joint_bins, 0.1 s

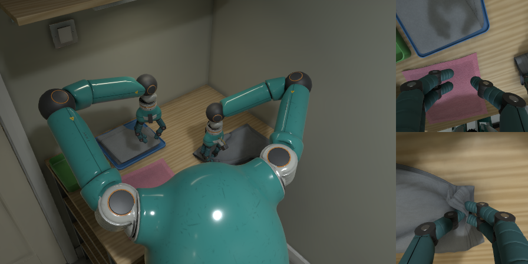R joints 123 71 -105 127 94 -66 -28, 403 -175 835, -1 -1 -100, -28 96 -1, 0, tips 0 -3 145, 12 11 146, -12 12 146. L joints 138 53 -99 103 -65 76 -22, 467 59 959, 0 0 -100, -8 -100 0, 26, tips 0 22 145, 12 -21 146, -12 -21 146. Torso joints 397. Base. Camera -436 239 1820, 68 -28 -67, -35 -94 4

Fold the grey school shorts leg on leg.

128 124 129 128 128 128 132 0 128 128 128 128 128 128 128 128 128 128 128 128 128 128 128 128 53 128 128 128 128 128 128 128 128 128 128 128 128 128
